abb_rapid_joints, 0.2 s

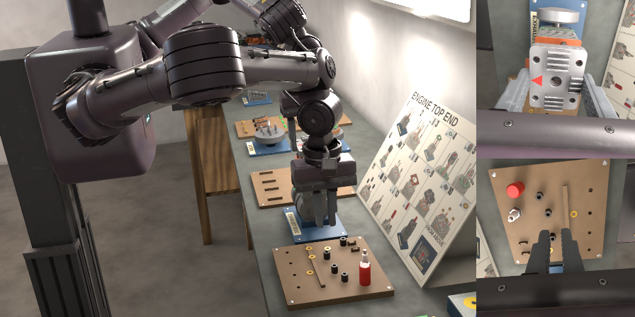R joints 119 47 -123 110 -73 14 60, 459 -226 128, 0 0 -100, -100 -1 0, 12. L joints 122 9 -115 92 -69 31 83, 477 3 195, 0 0 -100, 100 1 0, 57. Torso joints 753. Base. Camera 278 -1108 630, 3 93 -38, 99 -8 -11
T_ROB_R: MoveAbsJ [118.6,46.6,-123.0,110.1,-72.7,14.0,59.7], vmax, fine, tool0;
T_ROB_R: g_MoveTo 12.4;
T_ROB_L: MoveAbsJ [122.0,8.8,-114.8,92.0,-69.5,30.7,82.6], vmax, fine, tool0;
T_ROB_L: g_MoveTo 57.2;
Set_torso [752.8];
Set_base [0.0,0.0,0.0];

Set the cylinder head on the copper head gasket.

T_ROB_R: MoveAbsJ [118.6,46.6,-123.0,110.0,-72.6,14.1,59.6], vmax, fine, tool0;
T_ROB_L: MoveAbsJ [120.6,8.7,-115.2,92.1,-68.6,29.1,82.9], vmax, fine, tool0;
T_ROB_L: g_MoveTo 47.3;
Set_base [0.0,0.1,0.0];
